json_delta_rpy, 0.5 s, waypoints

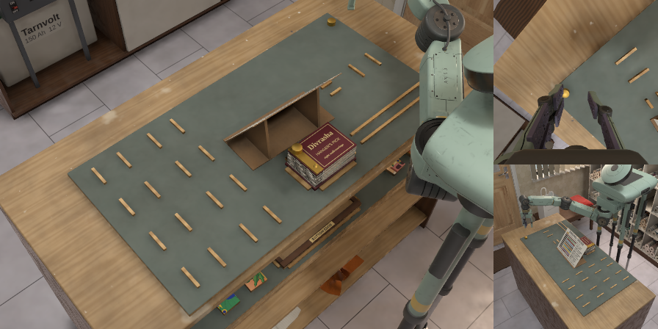R 750 -403 133, 1 0 -100, -68 73 -1, 42. Base. Camera 9 820 1198, 41 -44 -80, -73 -68 -1

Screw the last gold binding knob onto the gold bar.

{"arm": {"position": {"x": 47.2, "y": 8.4, "z": -69.8}}, "base": {"forward": 0.0, "left": 0.1, "turn_left": 0.0}}
